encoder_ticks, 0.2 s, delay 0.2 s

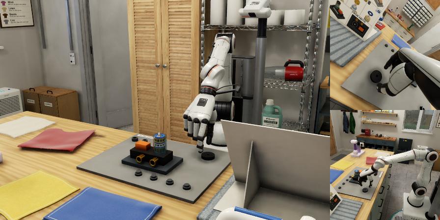R joints -13 -8 115 -23 43 8, 576 109 67, 0 0 -100, 100 1 0, 41, tips 21 23 177, 22 109 178, 9 62 105, -14 57 94, -30 55 85. Torso joints 376. Base. Camera 1719 571 578, -84 -47 -29, -48 88 -2
1906,1954,3361,1788,2538,2140,41,21,23,177,22,109,178,9,62,105,-14,57,94,-30,55,85,376,0,0,2048

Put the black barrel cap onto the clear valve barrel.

1893,1961,3365,1777,2528,2166,40,21,23,177,22,109,178,9,62,105,-14,57,93,-30,55,85,376,0,0,2048
